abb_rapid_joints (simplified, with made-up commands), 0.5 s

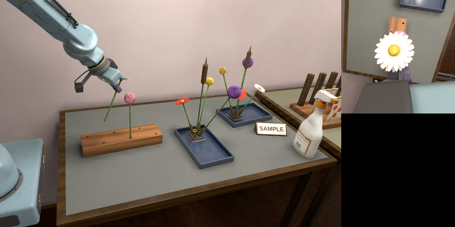R joints -14 3 9 133 -33 16 22, 449 144 255, 52 11 -85, 37 -92 11, 5. Torso joints 511. Base. Camera 330 -659 628, 32 80 -50, 94 -33 7
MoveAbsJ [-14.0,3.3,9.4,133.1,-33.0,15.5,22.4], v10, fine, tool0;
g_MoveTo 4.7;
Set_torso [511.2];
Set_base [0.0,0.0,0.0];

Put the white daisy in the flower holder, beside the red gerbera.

MoveAbsJ [-15.7,5.7,-5.2,132.9,-27.1,-7.5,26.2], v200, fine, tool0;
g_MoveTo 5.7;
Set_base [0.0,-0.2,0.0];
